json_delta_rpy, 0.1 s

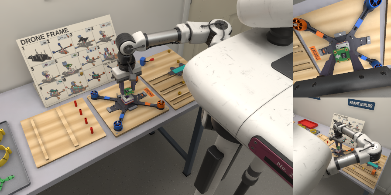R 631 106 85, 0 0 -100, 3 100 0, 41. Base. Camera -48 486 800, 58 -41 -70, -56 -83 2

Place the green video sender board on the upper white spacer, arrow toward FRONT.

{"arm": {"position": {"x": -0.5, "y": 0.9, "z": -4.8}, "rotation": {"roll": -0.2, "pitch": -0.2, "yaw": 0.2}, "grip": 0.30}}
